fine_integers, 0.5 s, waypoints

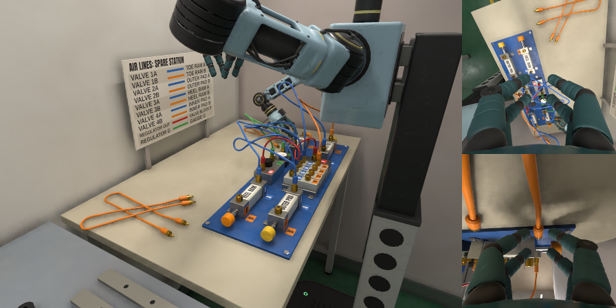R 347 -377 36, -73 7 -68, -10 -99 0, 27, tips 18 -21 131, 19 22 131, -19 21 131, -19 -21 131. L 346 200 397, 0 0 -100, 96 -28 0, 26, tips 18 21 131, 19 -21 131, -19 -21 131, -19 21 131. Base. Camera -52 839 495, 47 -79 -40, -86 -51 -2
34742,-37708,3564,-28415,1456,12414,2652,1832,-2117,13089,1857,2155,13106,-1857,2091,13107,-1857,-2094,13099,34629,19970,39652,-25071,-18884,4,2556,1832,2076,13069,1857,-2101,13100,-1857,-2056,13107,-1857,2094,13129,0,0,0

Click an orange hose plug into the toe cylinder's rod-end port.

34717,-37692,3153,-28404,1533,12379,2609,1836,-2144,13091,1857,2202,13118,-1857,2088,13106,-1857,-2105,13094,34659,19994,39636,-25065,-18878,13,2558,1833,2073,13071,1857,-2176,13097,-1857,-2037,13112,-1857,2110,13134,14,0,1
